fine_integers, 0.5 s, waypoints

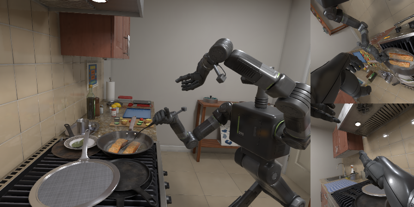R 583 -58 1119, 33 89 -30, 70 -3 71, 0, tips 61 97 79, 23 47 56, 5 42 55, -12 41 53, -29 44 60. L 542 0 1324, 67 -62 -41, 73 46 50, 54, tips 15 -12 124, 21 -81 126, 4 -82 125, -13 -82 122, -28 -84 109. Base. Camera 967 722 1417, -38 -90 -22, -93 38 6
58270,-5779,111899,-12262,-20245,-17081,0,6085,9736,7889,2263,4653,5635,469,4204,5475,-1187,4053,5253,-2895,4393,6019,54175,-34,132427,12277,15766,-1085,5439,1509,-1204,12435,2096,-8108,12595,357,-8176,12545,-1261,-8192,12197,-2754,-8405,10930,0,0,0

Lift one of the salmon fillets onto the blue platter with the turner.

58143,-4937,102365,-11075,-24272,-17667,0,6485,9536,7989,2288,4906,5614,474,4515,5227,-1186,4192,5032,-2902,4440,5937,54211,-57,132392,12279,15776,-1090,5426,1496,-1215,12435,2099,-8090,12594,361,-8096,12539,-1258,-8208,12198,-2743,-8403,10932,-6,-5,-1
